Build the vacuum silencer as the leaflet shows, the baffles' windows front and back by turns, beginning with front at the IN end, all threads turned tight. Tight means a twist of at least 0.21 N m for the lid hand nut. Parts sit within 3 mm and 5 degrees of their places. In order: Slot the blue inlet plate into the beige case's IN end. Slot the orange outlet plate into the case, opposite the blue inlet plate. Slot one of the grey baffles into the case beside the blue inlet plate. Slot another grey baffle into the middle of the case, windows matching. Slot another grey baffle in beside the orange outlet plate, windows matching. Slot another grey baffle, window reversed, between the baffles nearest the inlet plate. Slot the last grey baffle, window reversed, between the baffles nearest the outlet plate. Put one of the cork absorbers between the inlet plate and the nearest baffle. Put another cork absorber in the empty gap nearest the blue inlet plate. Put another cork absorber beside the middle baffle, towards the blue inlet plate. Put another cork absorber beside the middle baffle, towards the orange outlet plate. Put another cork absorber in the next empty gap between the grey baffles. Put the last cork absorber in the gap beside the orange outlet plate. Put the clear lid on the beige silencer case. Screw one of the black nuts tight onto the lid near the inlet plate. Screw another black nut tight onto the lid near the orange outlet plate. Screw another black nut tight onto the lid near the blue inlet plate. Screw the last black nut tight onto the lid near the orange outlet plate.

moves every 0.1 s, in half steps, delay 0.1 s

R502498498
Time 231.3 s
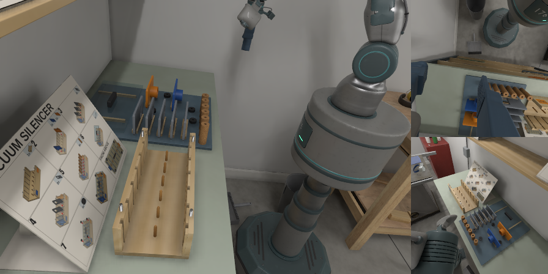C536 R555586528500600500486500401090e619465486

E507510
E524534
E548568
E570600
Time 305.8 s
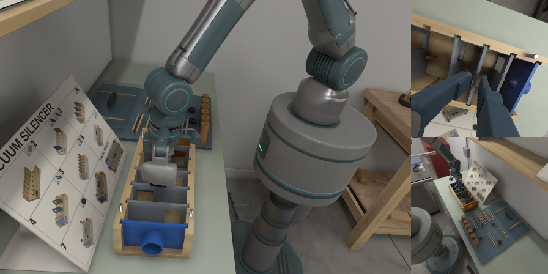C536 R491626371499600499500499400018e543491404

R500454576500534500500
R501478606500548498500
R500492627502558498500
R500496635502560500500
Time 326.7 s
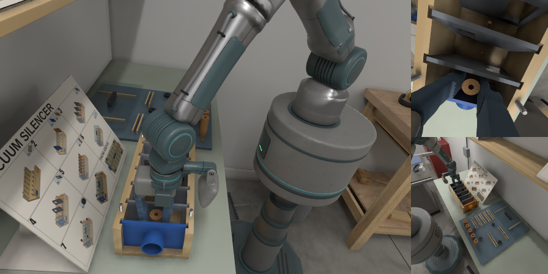C536 R494640352500600500600500501029e542502390

R502500502500500500515
hold
hold
hold
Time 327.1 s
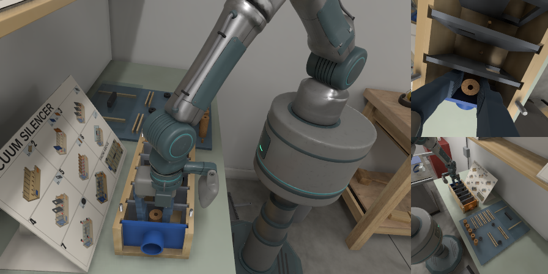C536 R494640352500600500600500501042e542502390

hold
hold
R506486502
R510470500
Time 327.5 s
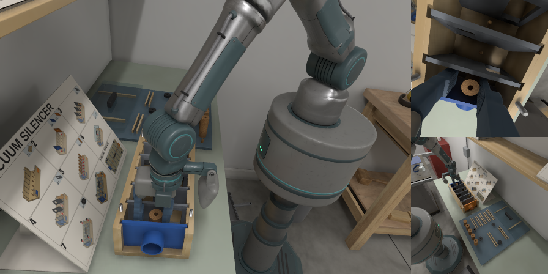C536 R494640352500600500600500501044e542502390

R508440500
R504418504
R506410516
R509420530
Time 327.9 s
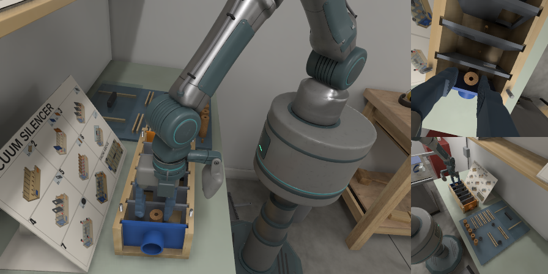C536 R495630352500600500600500501044e546495393

R517444558
R525470584
R530488609
R532494621500502500500
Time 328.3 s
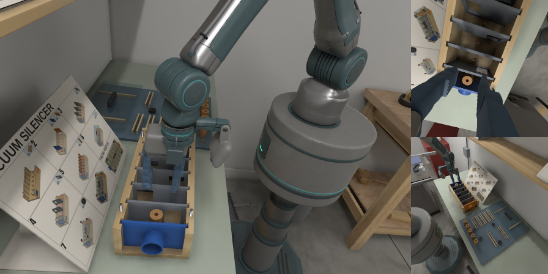C536 R498618363500600500600500501044e552485402

R534498627
R534498626
R535498626
R535498628
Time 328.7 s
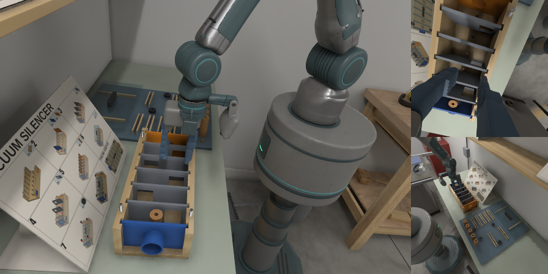C536 R505618388500600499600500500044e555477415

R535498628
R535498628
R533498626502502500500
R535498626
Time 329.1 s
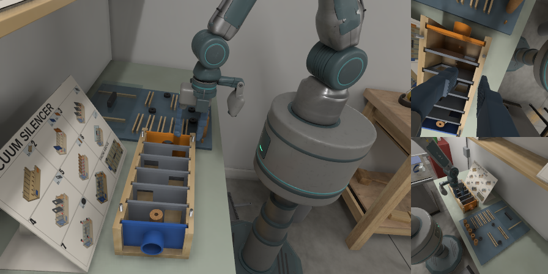C536 R512618414500600499600500500044e559472429

R533498628
R534498628
R534498628
R534500624504502500500
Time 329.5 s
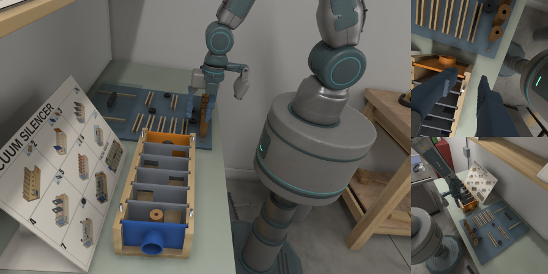C536 R519618439500600498600500499044e562469442

R528508608
R522520584
R514538554
R506550528
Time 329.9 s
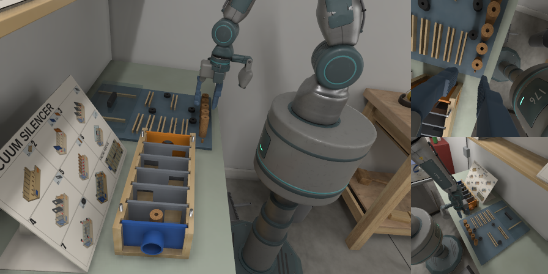C536 R524620461499600498600501498044e563469453

R502540510
R502522502
hold
hold
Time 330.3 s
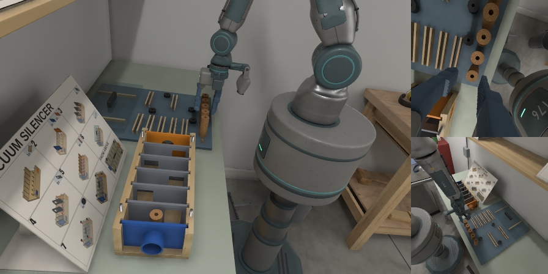C536 R525628465500600499600500498044e555473457

hold
hold
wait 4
R500500498
R500500496
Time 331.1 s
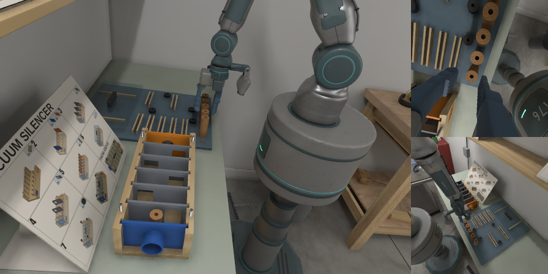C536 R525628465500600500600500498044e555473457

hold
hold
hold
R504510500
R502522498
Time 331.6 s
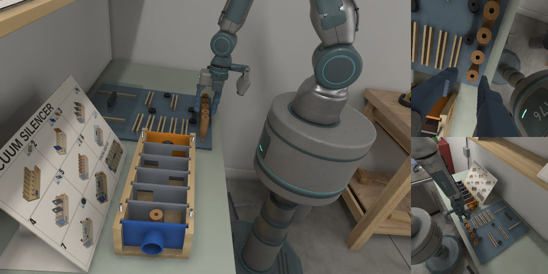C536 R525628464500600500600500498044e555474457

R502542498
R500552498
R498546500
R496530500
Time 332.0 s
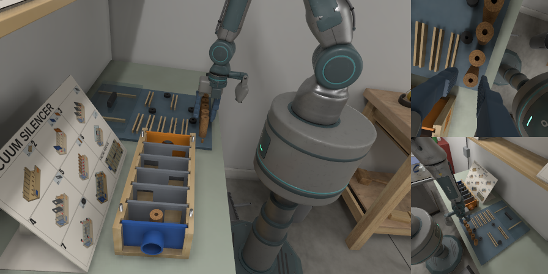C536 R525636464500600500600500498044e547479459

R498512500
hold
hold
R502498498500500500460
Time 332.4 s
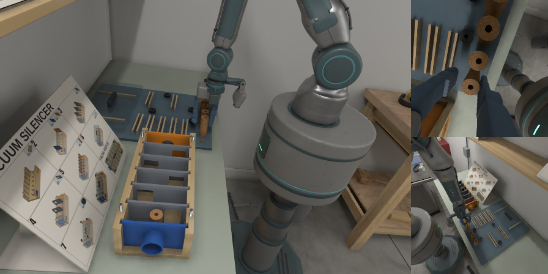C536 R524640464500600500600500498044e543483460

R502500498500500500460
R502498500500500500460
R502498500
hold
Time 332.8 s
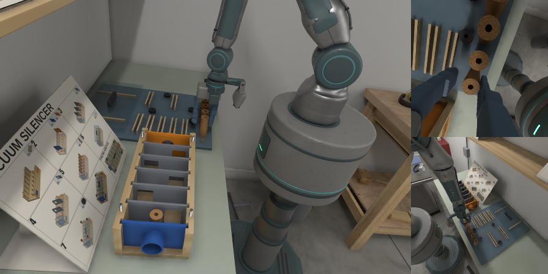C536 R524640464500600500600500498044e542483460

hold
R502498500500500500461
hold
hold
hold
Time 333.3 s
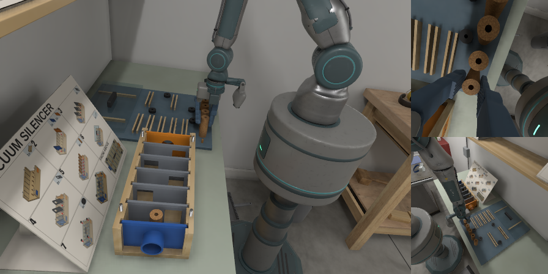C536 R524640464500600500600500498029e542483460

R502484498
R502468498
R502438500
R502414498
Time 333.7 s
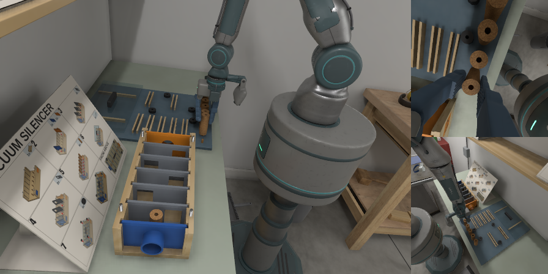C536 R524636464500600500600500498029e545480459

R498392490
R496386476
R488402448
R477428420
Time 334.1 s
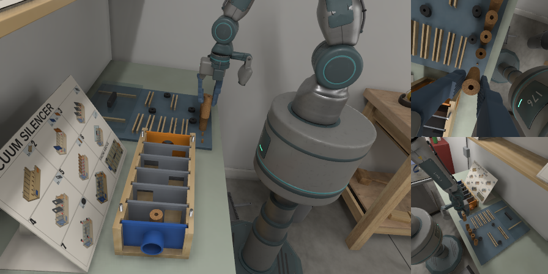C536 R523615461499600500600501498029e565468453

R467460394
R465482378498498498500
R463496370
R465498368
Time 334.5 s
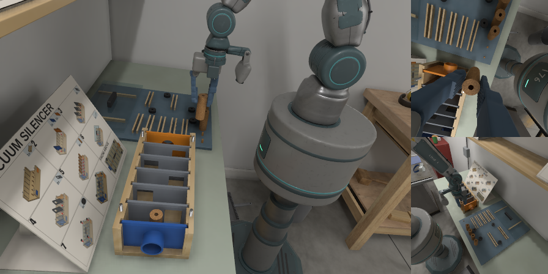C536 R517608440501600501600499499029e571465443

R466498368
R466498370496498502500
R464500370
R464500372
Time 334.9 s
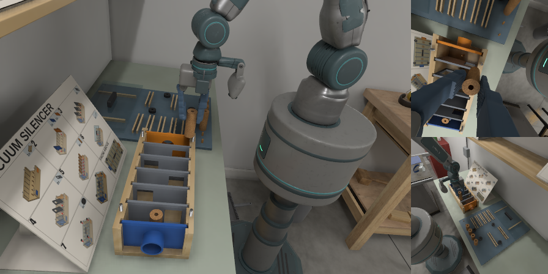C536 R509608414500600501600500500029e566468432

R465500370
R464500372498498500500
R465498372
R465500376
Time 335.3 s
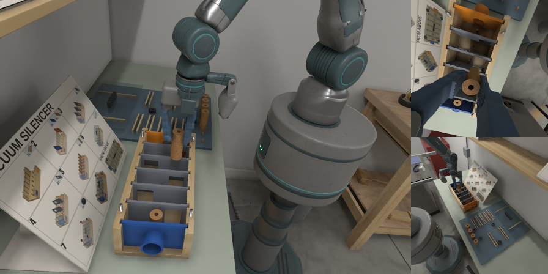C536 R501608388500600501600500500029e559473419

R471506394
R477514418
R487522450
R496524478
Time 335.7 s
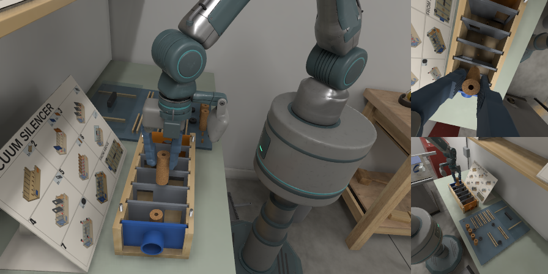C536 R494610367500600501600500500029e554481408

R502520496
R502516500
R502512500
R502508500
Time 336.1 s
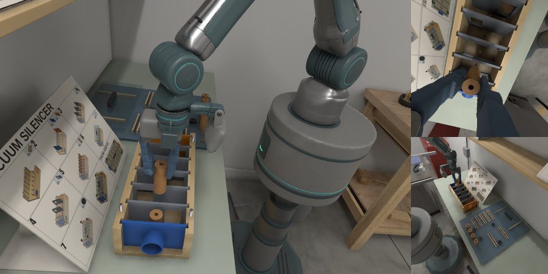C536 R494614366500600500600500500029e551484405

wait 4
R502498502
hold
hold
hold
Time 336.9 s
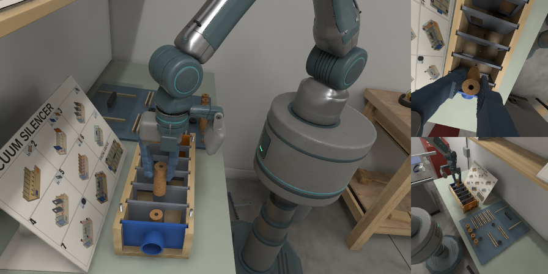C536 R494615366500600500600500500029e551484404

hold
hold
R504496504
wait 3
R502512502
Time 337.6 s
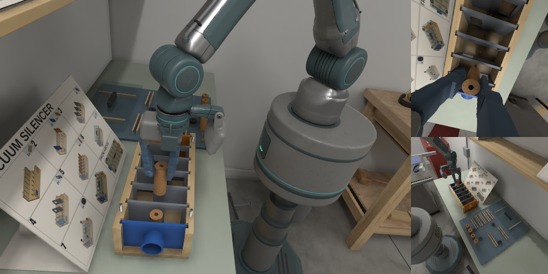C536 R494615366500600500600500500029e551484405

R502530502498500498500
R502552502
R500560502
R502552502
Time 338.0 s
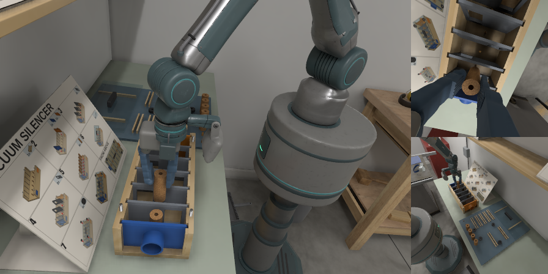C536 R494623366501600500600499500029e548487403

R502532502
R504520502
R502520502
R502534502
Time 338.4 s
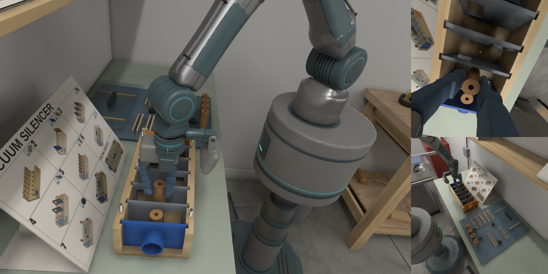C536 R494631366501600499600499500029e544492401

R502546502
R502542502
R502528502
R504512502
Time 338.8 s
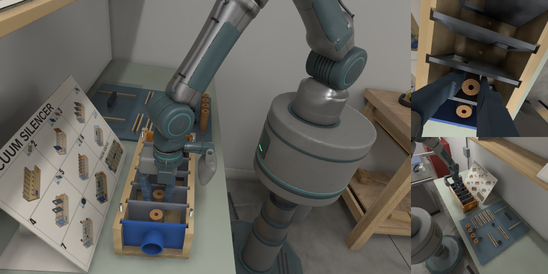C536 R494639366501600500600499500029e540497398

hold
hold
hold
R502500502500500500515
hold
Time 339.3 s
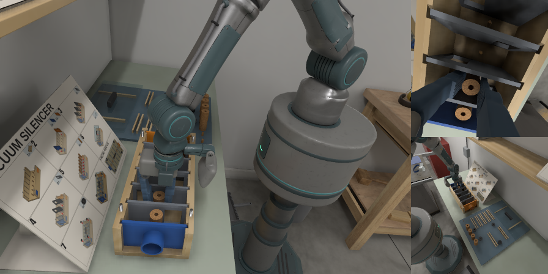C536 R494640366501600499600499500029e540498398

hold
R502500502
hold
hold
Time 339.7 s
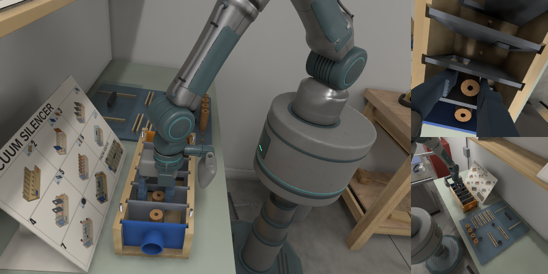C536 R494640366501600500600499500044e540498398

hold
hold
R506486502
R510470502
R508442502
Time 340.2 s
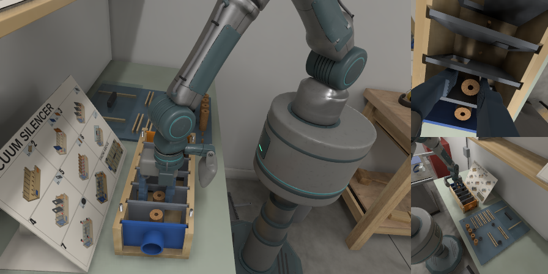C536 R494639366501600500600499500044e540498398

R506420502
R506410512
R510418528
R515442556
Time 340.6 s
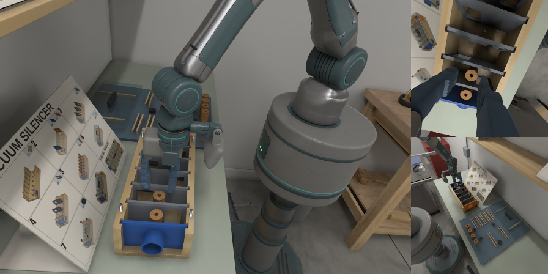C536 R496624368500600499600500500044e547489402

R521468580
R529488604502500500500
R532494618
R536496624
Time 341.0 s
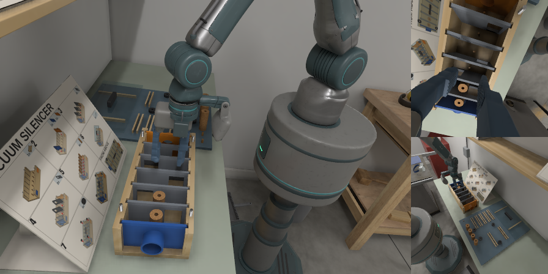C536 R500618385500600499600500501044e552480412

R536498625
R536498625502502500500
R534498624
R535498624
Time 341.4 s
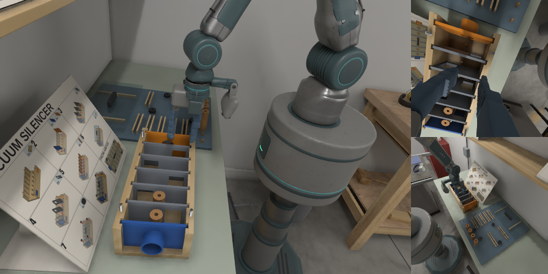C536 R507618410500600499600500500044e556474425

R535498626
R535498626
R535498626502502500500
R535500626
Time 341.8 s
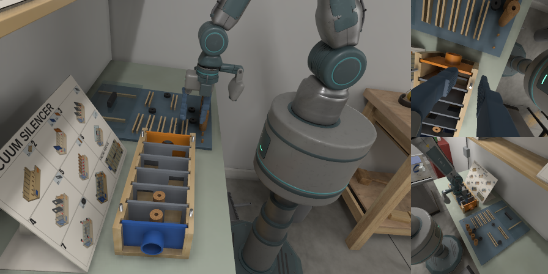C536 R514618436500600499600500500044e560470438

R534498626
R534498626
R534500622
R530510604
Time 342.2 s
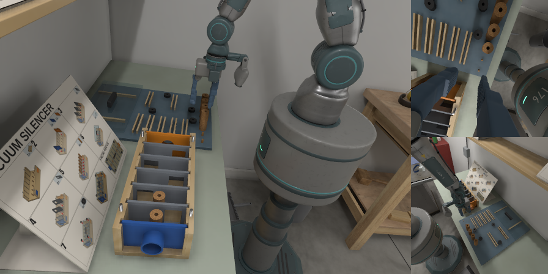C536 R521618461500600498600500499044e563468451

R524524580
R514540550
R506548526
R502538508
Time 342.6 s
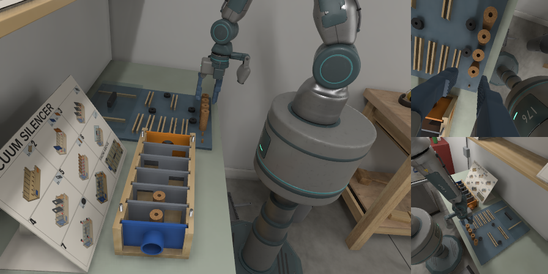C536 R525624476500600499600500499044e561471461

R502522500
hold
hold
hold
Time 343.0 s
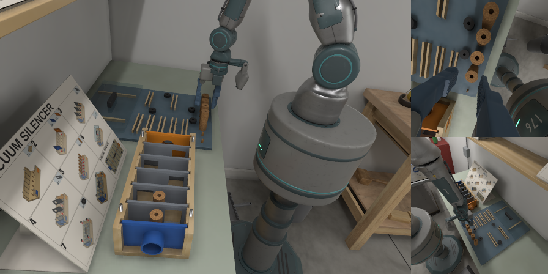C536 R525628476500600499600500499044e556474464

hold
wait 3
R500498496
hold
hold
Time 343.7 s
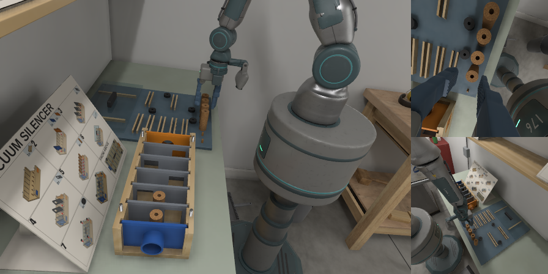C536 R525628476500600500600500499044e556474464

hold
R504510498500502500500
R504524498
R502542498
R500550498
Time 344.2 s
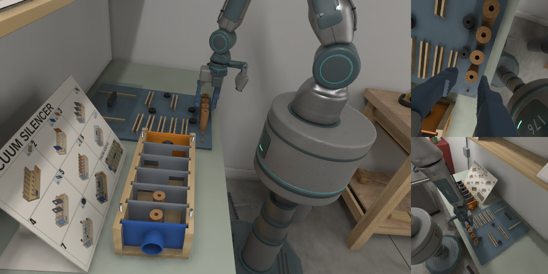C536 R525631476500600500600500498044e553476464

R498546498
R496530498
R498512498
R500502498
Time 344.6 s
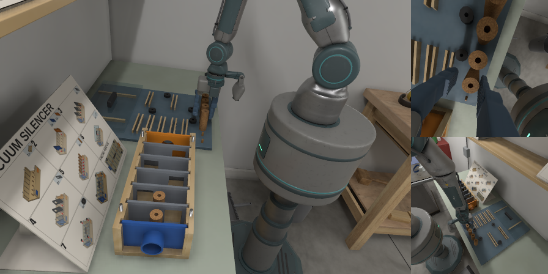C536 R524640475500600500600500498044e545483467

hold
R502498500500500500460
R502498500500500500460
R502498500500500500460
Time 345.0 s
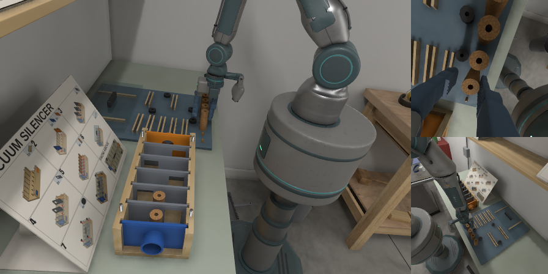C536 R524640475500600500600500498044e544483468

R502498498500500500468
hold
hold
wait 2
R502486500
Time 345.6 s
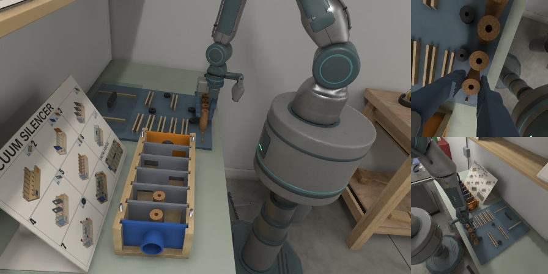C536 R524640475500600500600500498029e544483468

R502468500
R502440498
R502416496
R498394490
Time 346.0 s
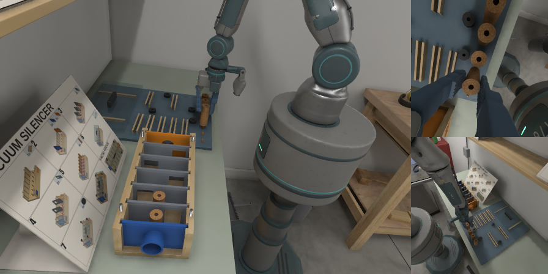C536 R524632475500600500600500498029e550479466

R496386478
R487402452
R477426424
R467458398
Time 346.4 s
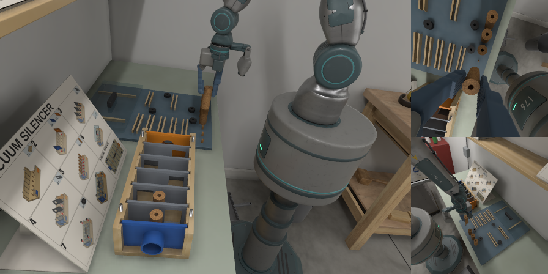C536 R523612469500600500600500498029e568467456

R463480380
R462496372498498500500
R462498370
R463500372
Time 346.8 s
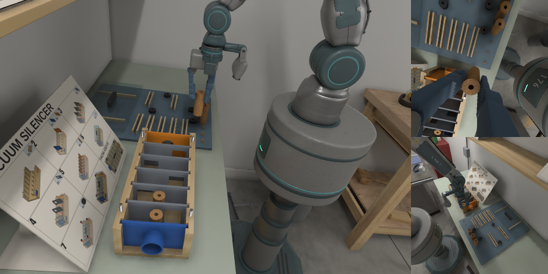C536 R515608446501600501600499499029e570465445

R463498372
R463500372
R461500372496498502500
R463500372
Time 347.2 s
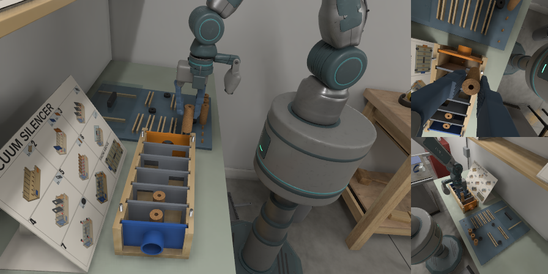C536 R507608420500600501600500499029e564468434

R464498374
R464498374
R464500380
R470508398498498500500
